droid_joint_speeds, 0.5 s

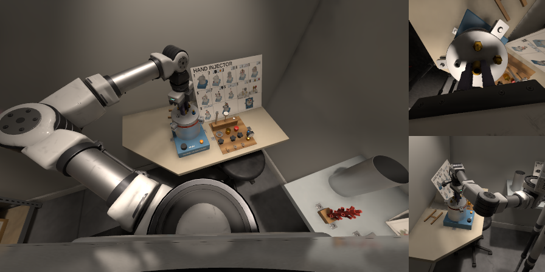R joints -68 104 86 112 76 89 73, 687 80 189, 0 -1 -100, 89 -46 1, 18. Torso joints 647. Base. Head -1 55. Camera 242 -1 624, 57 -1 -82, -2 -100 0

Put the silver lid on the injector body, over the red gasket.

[0.00, 0.04, -0.06, -0.03, -0.06, 0.05, 0.01, 1.00, 0.000, 0.000, 0.000, 0.000, 0.00, 0.00]
